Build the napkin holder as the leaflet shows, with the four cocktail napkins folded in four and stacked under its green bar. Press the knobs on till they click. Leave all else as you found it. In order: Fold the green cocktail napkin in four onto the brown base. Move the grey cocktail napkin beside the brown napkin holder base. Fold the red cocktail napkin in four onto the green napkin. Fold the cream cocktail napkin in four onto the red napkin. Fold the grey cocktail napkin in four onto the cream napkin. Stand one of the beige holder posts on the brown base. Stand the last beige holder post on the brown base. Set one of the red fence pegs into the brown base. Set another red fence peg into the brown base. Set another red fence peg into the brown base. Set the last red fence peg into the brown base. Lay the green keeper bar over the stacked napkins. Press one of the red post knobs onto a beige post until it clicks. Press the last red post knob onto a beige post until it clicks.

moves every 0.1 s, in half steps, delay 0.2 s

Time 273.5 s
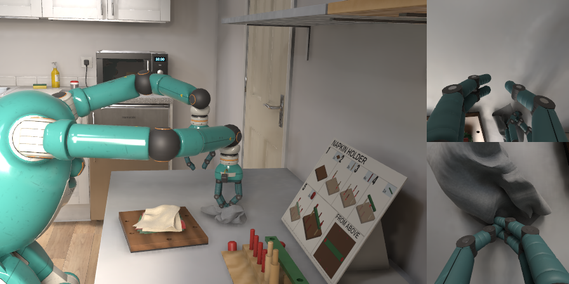C513 R513638619500600500401500517000t500500644i512501645m488500646e466575560 L488615659500600500599500514023t500521645i512480646m488480646e436550711

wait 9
R499498498t500508495i500495497m500492496
R499492498t500492500i500509501m500508500e499488498
R502486499t500474501i500523501m500521500
R500484500t500472502i500529502m500526501
R500486500t500475502i500523501m500525501
R500488500t500487500
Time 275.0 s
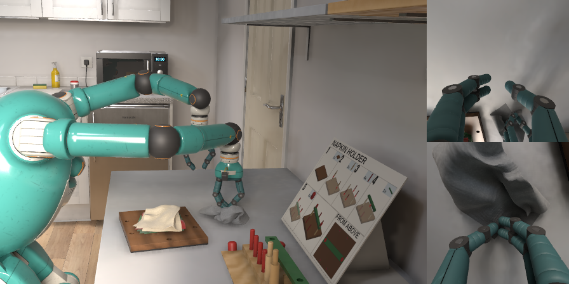C513 R513636619500600500401500517021t500480645i512520646m488516647e466573560 L488615659500600500599500514023t500521645i512480646m488480646e436550711

R500490500
R500490500
hold
R501496502
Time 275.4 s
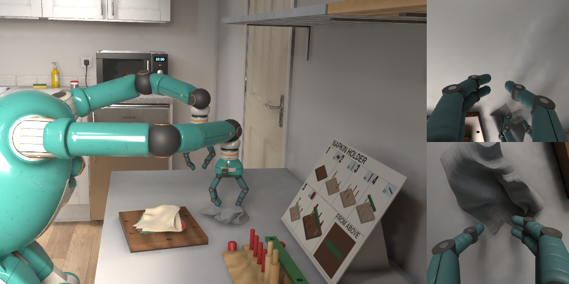C513 R513634619500600500401500517047t500467645i512532647m488531647e466572560 L488615659500600500599500514023t500521645i512480646m488480646e436550711

hold
hold
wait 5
R502496499499514498500t500502500i500498500m500498500
R505494496496526495500t500507499i500495499m500494499
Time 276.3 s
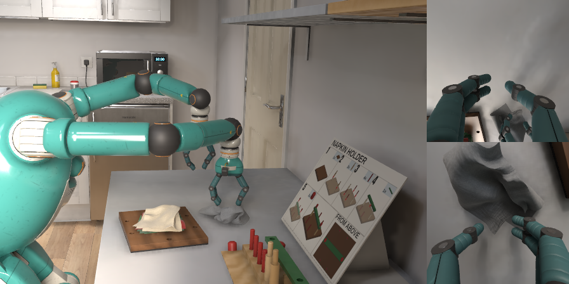C513 R513633619500600500401500517048t500467645i512532647m488532647e466571560 L488615659500600500599500514023t500521645i512480646m488480646e436550711

R507492494494532493500t500503500i500498500m500497500
R505494494494532493500t500500501m500501500
R505494496494532495500m500502500
R507494496494532495500t500499500
